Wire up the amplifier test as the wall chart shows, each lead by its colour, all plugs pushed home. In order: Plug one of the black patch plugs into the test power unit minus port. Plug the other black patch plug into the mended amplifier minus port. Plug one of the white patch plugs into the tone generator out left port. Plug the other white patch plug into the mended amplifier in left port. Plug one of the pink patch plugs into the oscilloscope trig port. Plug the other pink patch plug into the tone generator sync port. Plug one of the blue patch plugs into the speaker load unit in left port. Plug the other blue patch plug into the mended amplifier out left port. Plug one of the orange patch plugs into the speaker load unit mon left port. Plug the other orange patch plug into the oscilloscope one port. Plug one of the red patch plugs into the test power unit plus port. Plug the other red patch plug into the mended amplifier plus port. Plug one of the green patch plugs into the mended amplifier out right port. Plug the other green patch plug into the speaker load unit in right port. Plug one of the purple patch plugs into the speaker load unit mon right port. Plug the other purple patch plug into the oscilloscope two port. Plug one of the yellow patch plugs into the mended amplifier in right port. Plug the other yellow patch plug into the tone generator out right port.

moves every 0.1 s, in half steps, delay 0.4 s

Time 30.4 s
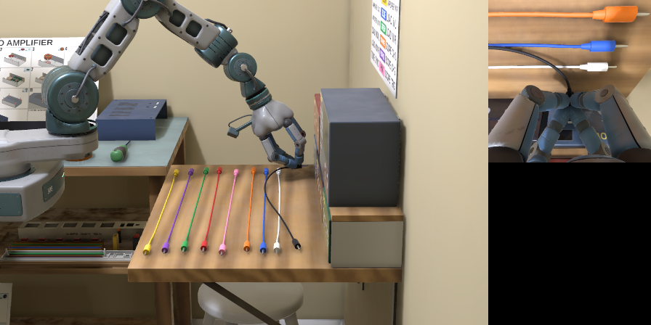C516 R529633721550587497565465567004t500487655i514500655m500509654r490500653e442533705

hold
hold
hold
hold
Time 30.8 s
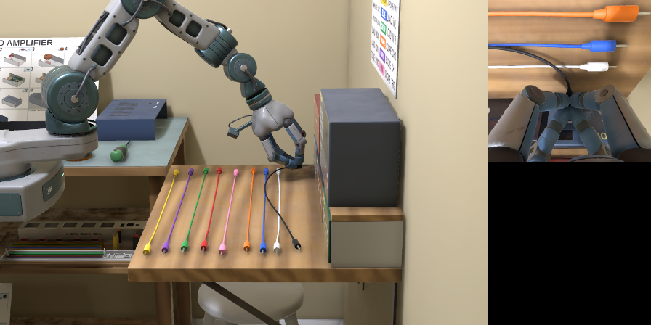C516 R529633721550586498565464568004t500487655i514500655m500509653r490500653e442533705

hold
R507498501500502500500
R515498499
R515500499500502500500
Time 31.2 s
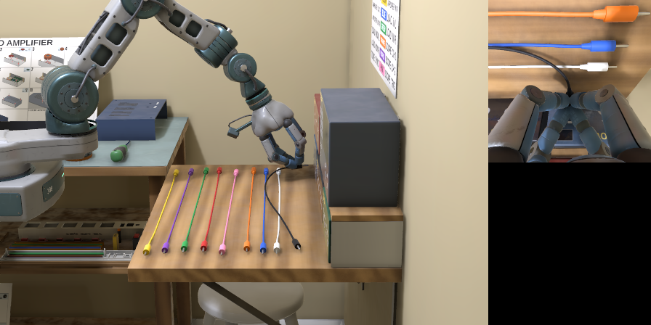C516 R529634721550586498565464568004t500487655i514500654m500509653r490500653e442533705

R513500498
R509500500
R509500500
R508500498
R510498497
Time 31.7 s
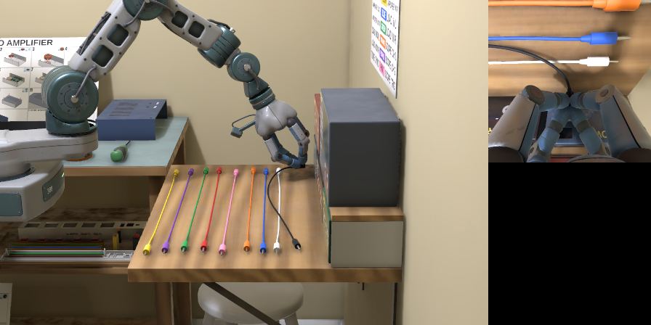C516 R532633721550587497565464567004t500487655i514500654m500509653r490500653e444534705

R511498499
R511498499t500510495i484500491m500487492r513500492
Rt500512493i480500488m500484489r516500489
R506498499t500515491i477500485m500480486r520500486
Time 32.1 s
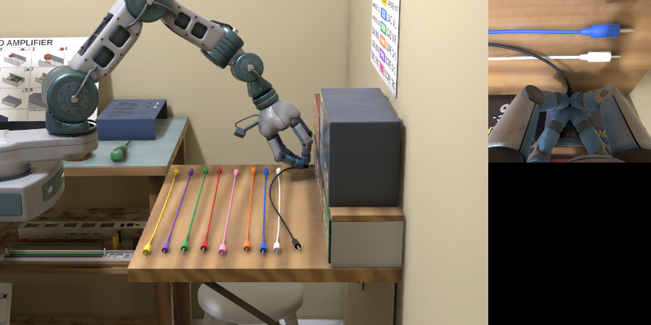C516 R534634720550587497566465567004t500487655i514500654m500509653r490500653e445535706

Rt500517490i473500482m500477484r523500484
Rt500519488i470500479m500474481r525500481
Rt500520487i469500477m500473479r527500479
hold
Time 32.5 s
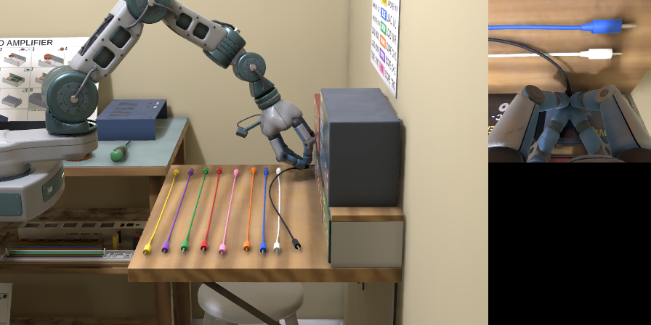C516 R534633720550587497566465567004t500486655i514500655m500509653r490500653e446536706

hold
hold
hold
R500500500
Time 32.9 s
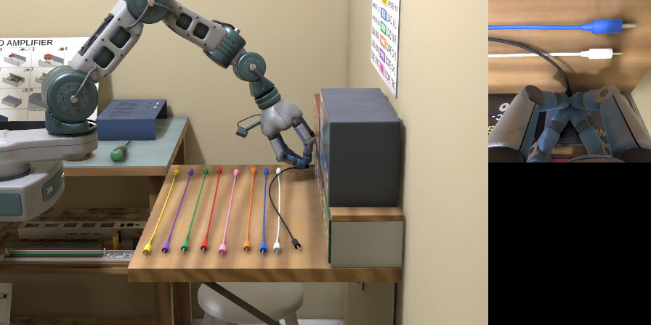C516 R534633720549587497566465567002t500487655i514500655m500508652r491500653e446536706

R496502502
R496502506
R497502508t500515491i475500483m500480486r520500486
R503500505t500510495i483500490m500487492r513500492
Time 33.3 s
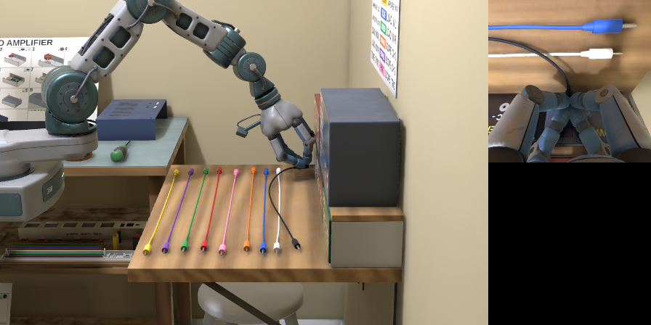C516 R534633720549587497566465567002t500487654i514500655m500508652r491500653e446536705

Rt500506497i488500493m500492495r508500495
R503500496
R501500493
R501500488
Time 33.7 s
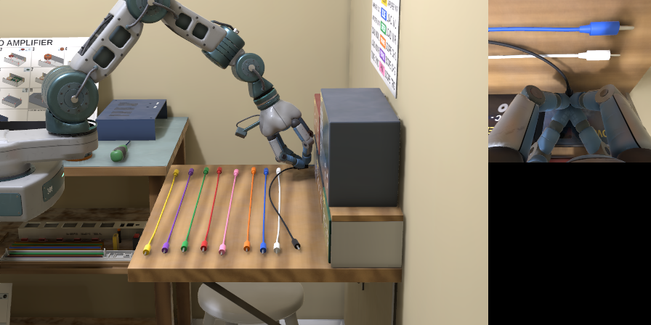C516 R534634721550586497565464567002t500488654i514500655m500508653r491500653e445536706

R501500488
hold
R500500500
R500500504
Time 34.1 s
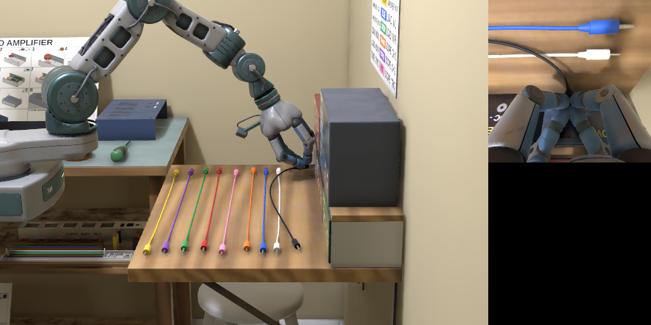C516 R534634721550587497565464567003t500487654i515500655m500509653r490500653e446536706

R503498505
R504498504
R508498503
hold
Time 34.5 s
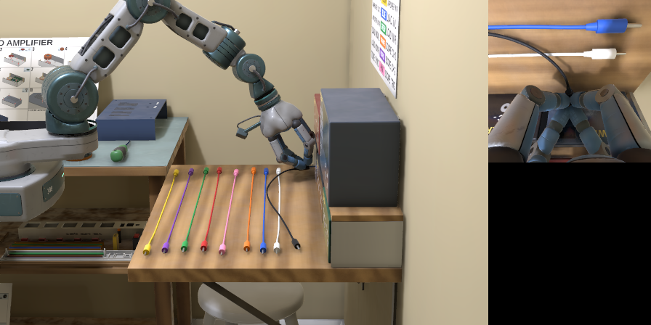C516 R535634719550586497566464567003t500487655i515500655m500509653r490500653e446536705

hold
Rt500510494i484500490m500487492r513500492
Rt500512493i480500488m500484490r516500490
Rt500515491i477500485m500480487r520500487
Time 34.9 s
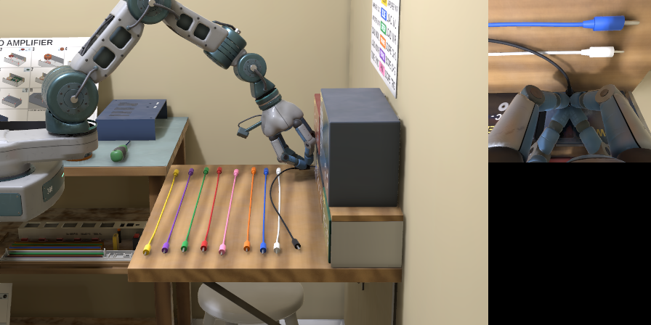C516 R535634720550587497566465567004t500486655i514500655m500509653r490500653e446536706

R504496500t500518488i472500480m500476482r524500482
R511494499500500496500t500521487i469500477m500473479r527500479
R515494499500500487500
R515494499501500475500
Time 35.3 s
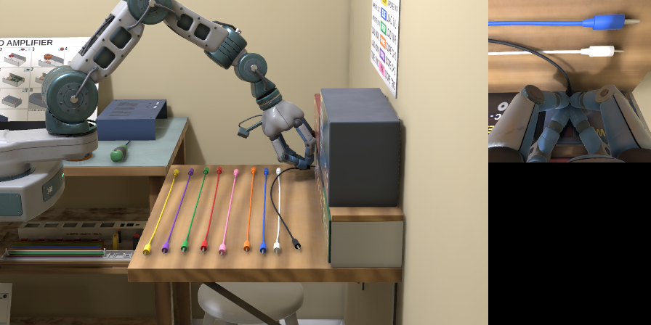C516 R535634720550587497566465567004t500486655i514500655m500509653r490500653e446536706

R517494498500502464500
R517496498500502460500
R520498499500500460500
R524498499500500460500
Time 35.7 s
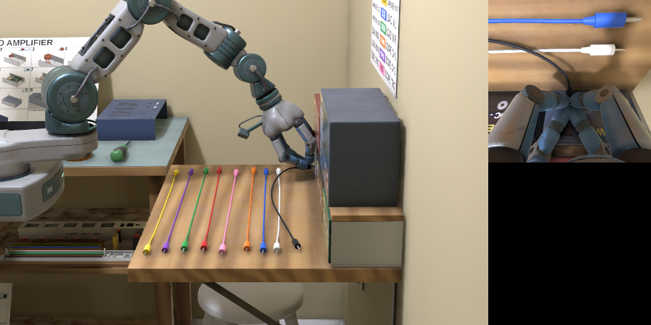C516 R536633720553585497564463567002t500487655i514500655m500508652r491500653e446536706

R526496498500500469500
R527494500500500482500
hold
hold
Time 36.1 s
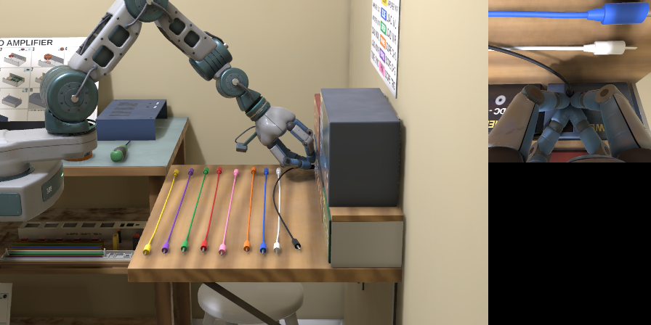C516 R537633720572570496553449567002t500487655i515500655m500508652r491500652e444536709

R516496501t500520487m500475480r526500481
R507500501t500514492i477500485m500483488r517500488
R503500501t500500499i494500497m500501499r500500499
R502500499t500491502i507500502m500514504r487500504
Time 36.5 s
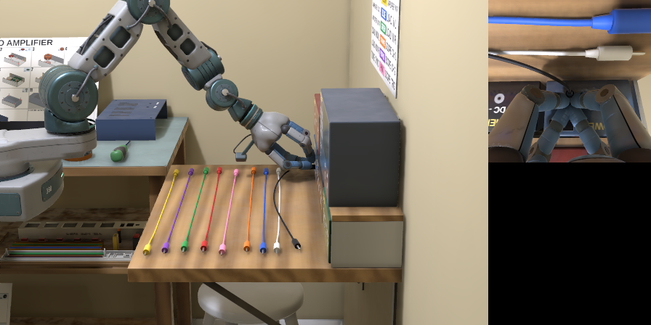C516 R537633720579561496547444568002t500487655i515500655m500508652r491500652e445537711

R500500500t500489503i510500503m500515505r486500505
R497500499t500488503i512500503
R493490499t500492502i510500503m500513505r487500505
R483474497t500498501i504500501m500513505r487500505
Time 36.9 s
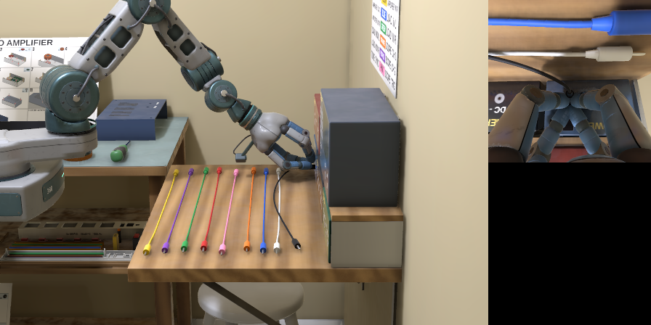C516 R537633720580560496546443567003t500486655i515500655m500509653r491500652e445537712

R468456494502502499500t500502500i499500500m500512504r489500504
R454450485502504504500m500507502r495500502
R451456464502514513500m500499500r501500500
R457468441504524521500r504500499e450464476
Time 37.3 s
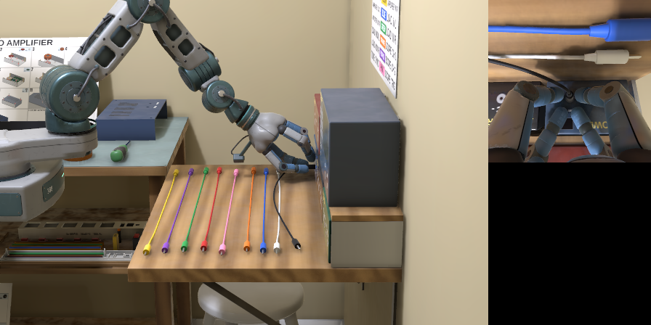C516 R536633720580559496546442567024t500474658i525500657m500517655r482500655e443536712

R462478429505530524500m500496499
R465480426506530526500
R469482419504530527500
R475484414504532527500
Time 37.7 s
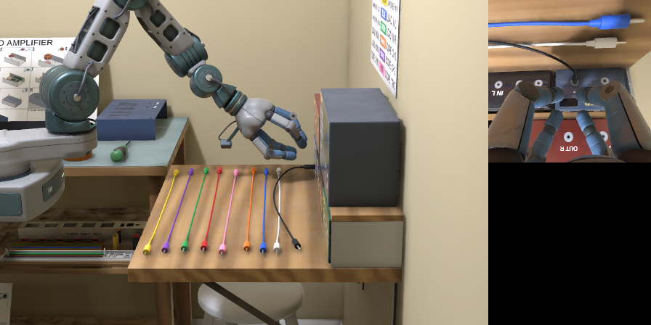C516 R527623717578562493551443565033t500476658i524500658m500528659r472500659e433528708

R480488411504534518500
R484492405504538507500
R488496401501540502500
R495498400500540500500
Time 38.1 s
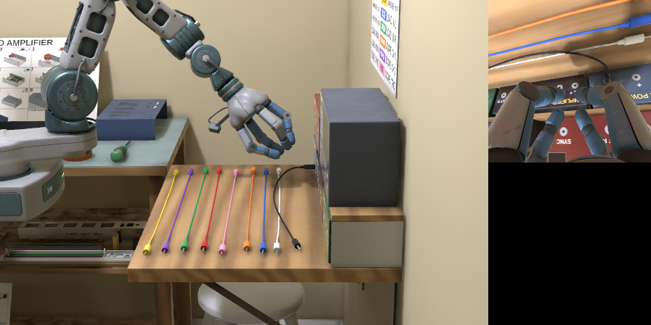C516 R519619701564575481572451549029t500476658i524500658m500524658r476500658e426523702

R498500398499540498500
R499500400501540497500
R501500399502540499500
R502502401500538500500
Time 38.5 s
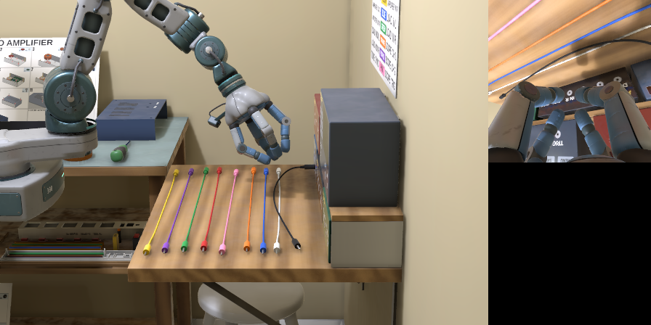C516 R515617682551580468586456527029t500476658i524500658m500524658r476500658e426522697

R505504399500538500500
R511504401499538498500
R519508399499540498500
R526514400501540497500
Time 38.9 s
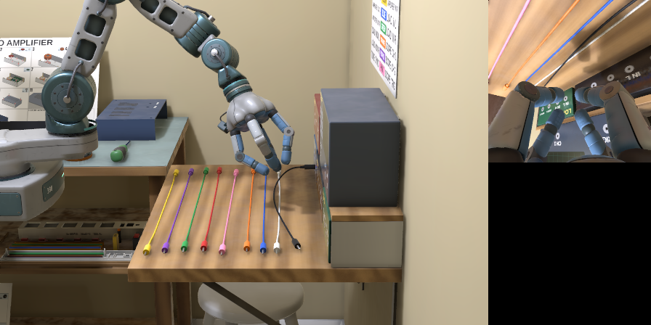C516 R514617663542580457589455504029t500476658i524500658m500524658r476500658e431524692

R532516399501538497500
R533518405499534498500
R526526431499526498500
R517530458499516498500
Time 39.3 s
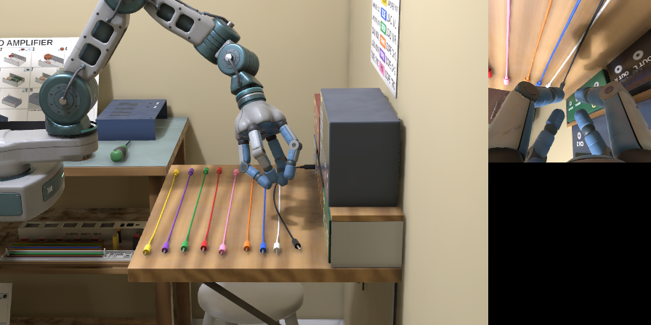C516 R516619638527580446586455476029t500476658i524500657m500524658r476500658e441529685

R510520479499508498500
R504508491
hold
R500500500
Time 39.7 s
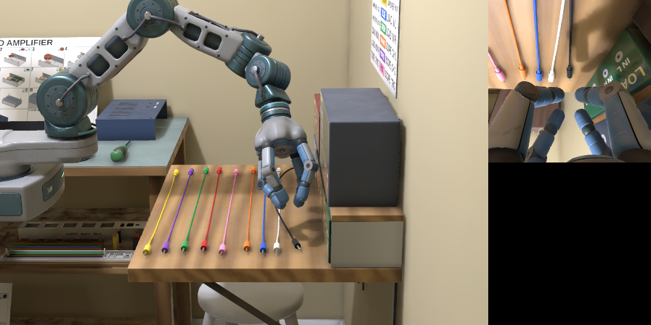C516 R522623619513580442577454455029t500476658i524500657m500524658r476500658e454541677

hold
hold
hold
R500522496500496500500
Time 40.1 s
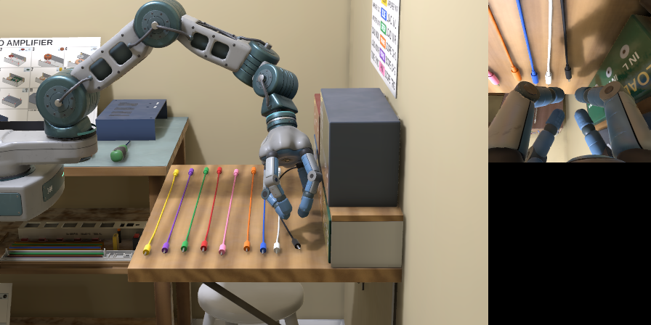C516 R523626616511580441575454452029t500476658i524500657m500524658r476500658e457544675

R501544488500492500500
R500552487
R501542493500496500500
R502530499
R500522500
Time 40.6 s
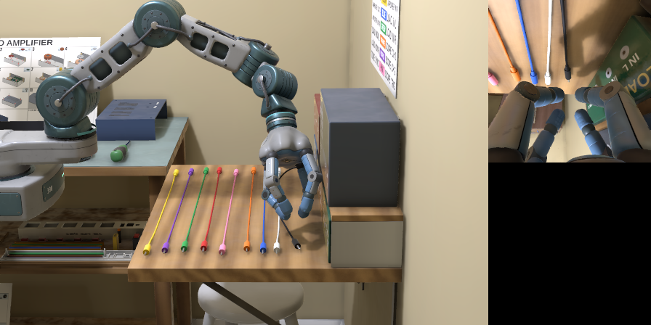C516 R523627616512580441575454453029t500476658i524500657m500524658r476500658e457545675

R500516500
R500514500
R501510502
R501512502
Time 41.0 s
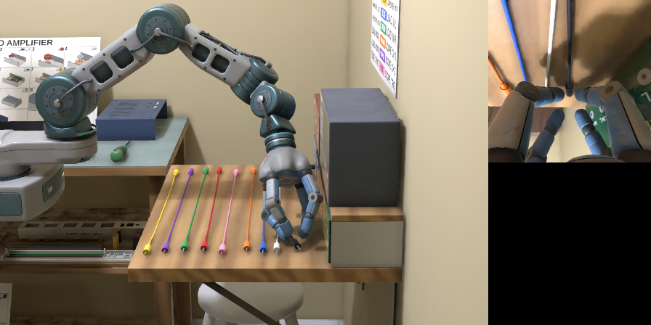C516 R523637614514580441577454456029t500476658i524500657m500524658r476500658e459548673

Rt500497501
Rt500502502i496500501m500495500r506500500
Rt500502502
Ri497500501m500495500
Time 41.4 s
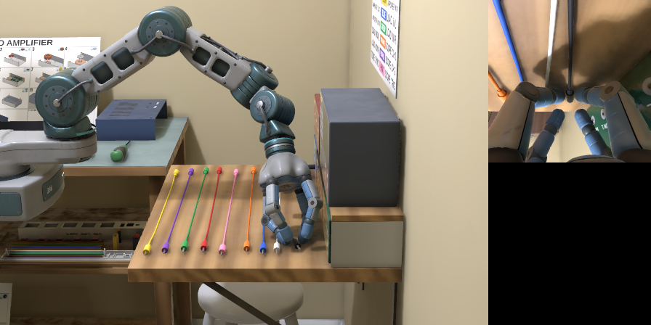C516 R523639614514580441577454455027t500478657i523500657m500524658r476500658e460549672

Rt500499500i499500500m500498499r502500499
R501508497t500509495i485500492m500484492r516500492
Rt500517491i473500484m500473484r527500484
Rt500519490i471500482m500472483r528500482
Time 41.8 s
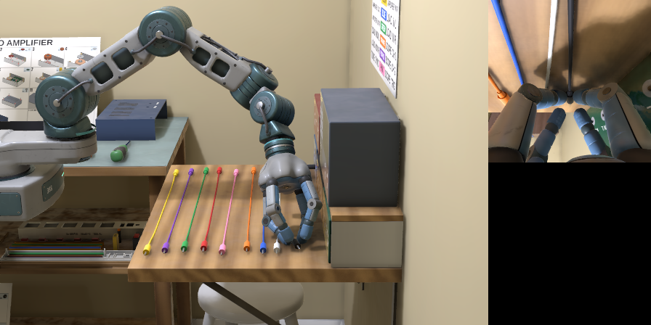C516 R523639615514580441577454456022t500481656i520500657m500522658r478500658e460549673

Rt500516491m500480487r520500487
Rt500518489i470500480m500478484r522500484
Rt500521487i466500476m500474480r527500480
Rt500522486i465500475m500473479r527500479
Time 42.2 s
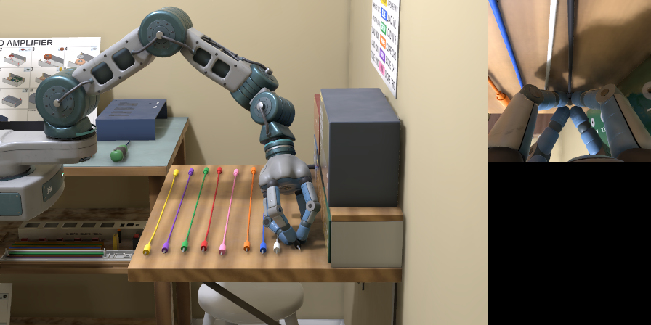C516 R523640615514580442577454456006t500485655i516500656m500510653r491500653e460549672

hold
Ri468500476r527500479
hold
hold
R499494498
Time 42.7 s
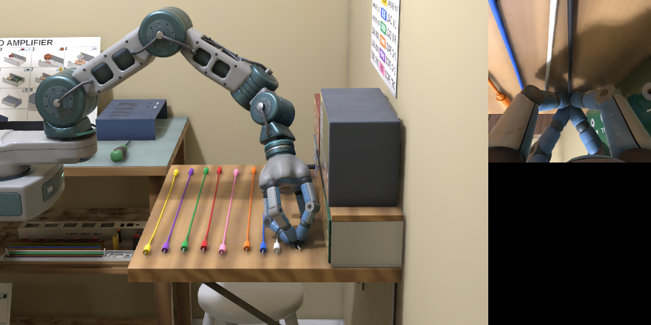C516 R523640615514580442577454456003t500487655i513500655m500509653r492500653e460549673

R499484498
R499474498t500519488i470500479m500475482r524500482
R498472501t500514492i477500485m500482488r517500488
R498466501t500509496i485500492m500490494r510500494
R500464500t500508496i487500492m500491495r509500495
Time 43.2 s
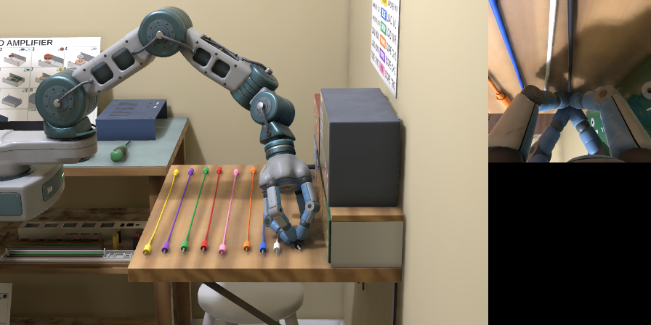C516 R523639615514580442577454456003t500487655i513500655m500509653r492500653e460549672

R500472500t500508496
R500484500i486500492
hold
R500498500
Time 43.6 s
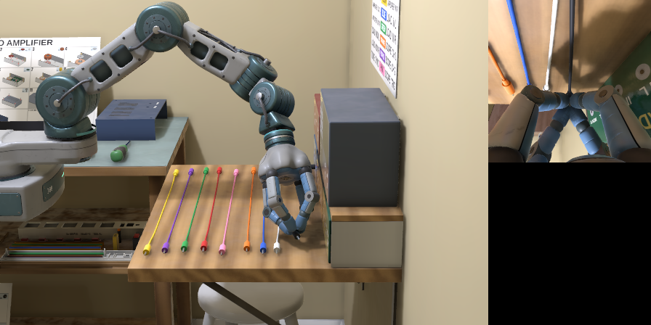C516 R523633614514580442577454456004t500486655i513500655m500509653r491500653e458546673

hold
hold
R498476510500498500500
R497456521501492502500
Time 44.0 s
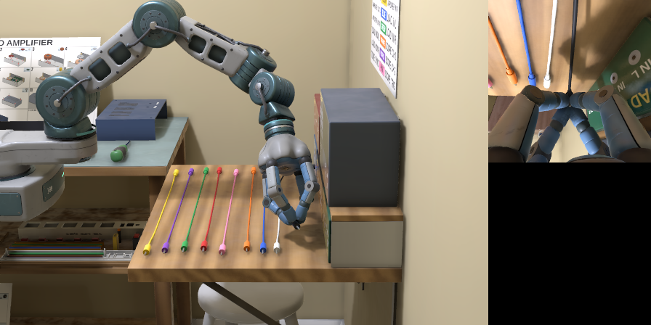C516 R523629614514580442577454456005t500486655i514500655m500510653r491500653e457544673

R496462542500480504500
R496486555501468506500
R497500566501462506500
R495506570501462506500t500511495i482500490m500486492r513500492
R495508574501462506500t500513493i479500487m500483489r517500489
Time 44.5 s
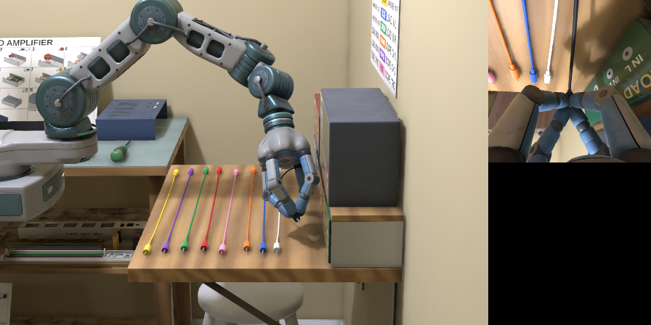C516 R523625617515580442578454457005t500486655i514500655m500510653r491500653e455541674

R495508574503462505500t500516491i475500484m500479486r520500486
R495506574504462503500t500518489i472500480m500476483r524500483
R494506572504462503500t500520487i469500477m500474480r526500480
R495506574504460503500t500521486i467500475m500472478r528500478
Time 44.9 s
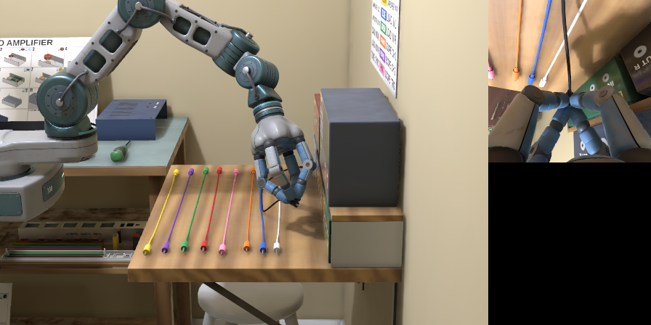C516 R522624630526581447588458479005t500486655i514500655m500510653r491500653e448534679

R495506574504460503500
R494506572504462503500
R495506572502462504500
R496508573502460504500
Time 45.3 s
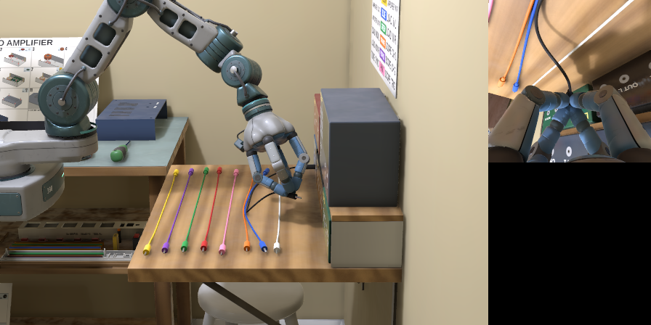C516 R522625646537582457592460504004t500487655i513500655m500509653r492500653e441529683

R496508573504460503500
R495508572504460503500
R495508572502462504500t500519488i470500478m500476482r524500482
R498510572502462504500t500518489i471500480m500477483r523500483
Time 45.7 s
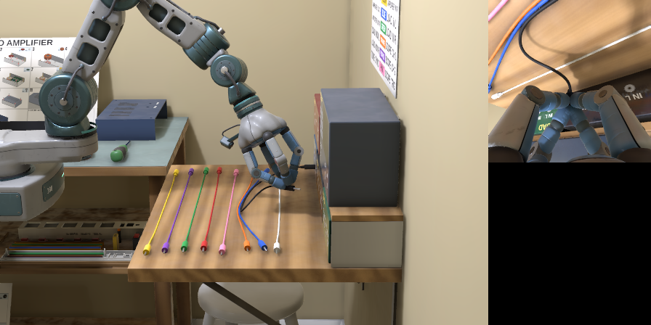C516 R521626662546584471588462529003t500487655i513500655m500509653r492500653e436526685

R501512569502462504500t500519488i470500479m500476482r524500482
R510514555502468504500t500514492i477500485m500482488r518500488
R522514540501476502500t500511494i482500489m500487492r513500492
R533516526501486502500t500508496i486500492m500491495r509500495
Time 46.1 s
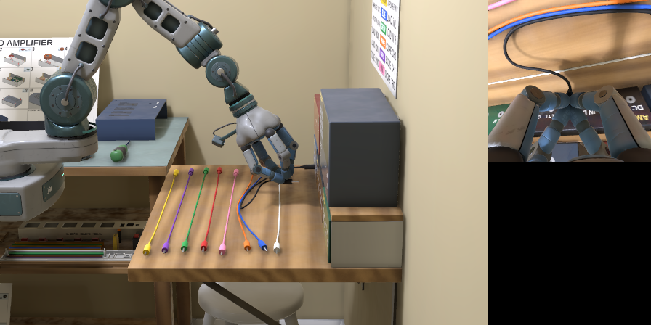C516 R521628678550585486577463553003t500487655i513500655m500509653r492500653e434525686

R535516512
R524510504
R511502499
hold
